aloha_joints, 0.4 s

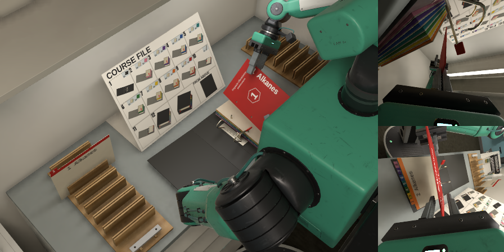R joints 66 70 -92 100 123 -59 17, 485 -317 1029, -13 66 -74, 15 75 64, 30. L joints 32 -8 -118 74 -76 -89 70, 348 -238 967, 84 -44 31, 15 75 64, 2. Torso joints 835. Base. Camera -86 574 2086, 42 -43 -79, -72 -70 0
[0.553, -0.134, -2.056, 1.297, -1.332, -1.554, 1.230, 0.02, 1.157, 1.220, -1.608, 1.744, 2.154, -1.037, 0.292, 0.27, 0.835, 0.000, 0.000, 0.000]

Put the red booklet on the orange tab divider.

[0.532, -0.146, -2.068, 1.273, -1.281, -1.522, 0.998, 0.00, 1.269, 1.228, -1.655, 1.801, 2.042, -1.104, 0.399, 0.84, 0.835, 0.000, 0.000, 0.000]
